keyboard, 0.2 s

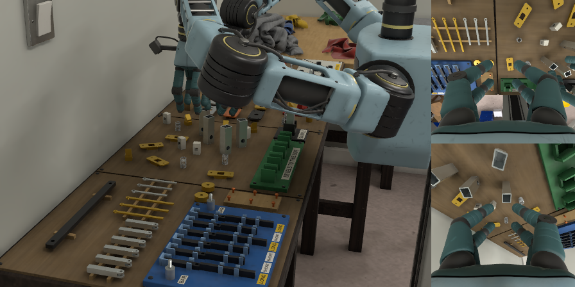R 21 455 1384, -17 98 -14, 64 0 -76, 29, tips 19 -22 131, 19 22 131, -19 22 131, -19 -23 131. L -39 399 1239, 0 100 0, 26 0 97, 33, tips 19 25 131, 19 -25 131, -19 -25 131, -19 24 131. Base. Camera 573, 1 37 93, 100 -2 0

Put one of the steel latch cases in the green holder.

R> a1 f7 s4 L> f1
